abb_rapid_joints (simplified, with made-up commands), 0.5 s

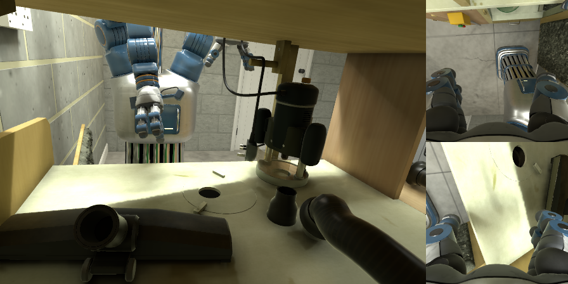R joints -26 58 -22 99 15 2 11, 582 -35 117, 46 14 -88, 88 -25 42, 111, tips 0 -67 116, 15 66 117, -15 66 117. L joints -4 12 -1 117 -25 54 108, 396 210 303, 0 0 -100, 0 -100 0, 115, tips 0 72 116, 15 -71 117, -15 -71 117. Torso joints 180. Camera 1201 -71 306, -91 28 -31, 27 96 9
T_ROB_R: MoveAbsJ [-26.2,57.5,-21.6,99.2,14.7,1.5,11.0], v10, fine, tool0;
T_ROB_R: g_MoveTo 110.7;
T_ROB_R: Set_thumb [0.0,-67.4,116.0];
T_ROB_R: Set_index [15.3,65.9,117.3];
T_ROB_R: Set_middle [-15.3,65.9,117.3];
T_ROB_L: MoveAbsJ [-3.7,12.2,-1.0,117.3,-24.7,54.1,108.0], v10, fine, tool0;
T_ROB_L: g_MoveTo 114.6;
T_ROB_L: Set_thumb [0.0,72.0,115.6];
T_ROB_L: Set_index [15.2,-70.7,117.3];
T_ROB_L: Set_middle [-15.2,-70.7,117.3];
Set_torso [180.3];

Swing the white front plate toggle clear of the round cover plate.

T_ROB_R: MoveAbsJ [-19.0,66.8,-8.4,90.6,30.0,-15.6,28.6], v200, fine, tool0;
T_ROB_R: g_MoveTo 111.8;
T_ROB_R: Set_thumb [0.0,-67.9,115.8];
T_ROB_R: Set_index [15.3,66.3,117.0];
T_ROB_R: Set_middle [-15.3,66.3,117.0];
T_ROB_L: MoveAbsJ [-3.7,12.2,-1.1,117.3,-24.7,54.1,107.9], v10, fine, tool0;
